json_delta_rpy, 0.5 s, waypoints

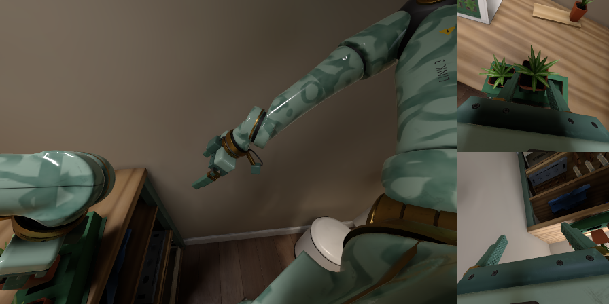R 464 -150 96, 46 52 -72, -76 65 -1, 110. L 420 195 123, 18 68 -71, 97 -25 0, 55. Base. Camera 174 -47 429, 62 -41 -67, -56 -83 0

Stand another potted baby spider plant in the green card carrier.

{"right": {"position": {"x": 0.1, "y": -0.2, "z": -0.1}, "rotation": {"roll": -0.4, "pitch": 0.1, "yaw": -0.1}}, "left": {"position": {"x": 0.7, "y": 1.2, "z": -51.7}, "grip": 0.48}}
